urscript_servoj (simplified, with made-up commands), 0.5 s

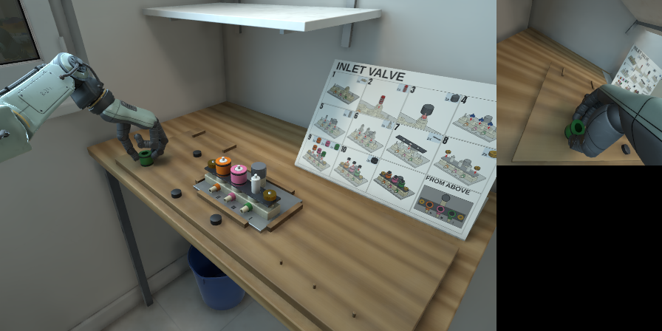R joints 4 10 86 -35 -83 71, 581 -145 54, 0 0 -100, 26 -97 0, 27, tips 19 32 149, 31 78 150, 8 78 150, -14 48 78. Torso joints 784. Base. Camera -176 -351 448, 85 -8 -52, -11 -99 -2
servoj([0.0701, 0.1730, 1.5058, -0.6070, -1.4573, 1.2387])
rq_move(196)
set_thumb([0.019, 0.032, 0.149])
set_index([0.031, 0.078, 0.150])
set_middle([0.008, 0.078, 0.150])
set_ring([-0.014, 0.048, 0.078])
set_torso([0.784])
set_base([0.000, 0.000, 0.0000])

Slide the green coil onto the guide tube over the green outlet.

servoj([0.0712, 0.1713, 1.5258, -0.6057, -1.4714, 1.2275])
rq_move(230)
set_thumb([0.020, 0.043, 0.147])
set_index([0.030, 0.072, 0.149])
set_middle([0.008, 0.074, 0.149])
set_ring([-0.014, 0.049, 0.072])
set_base([0.000, 0.000, 0.0001])
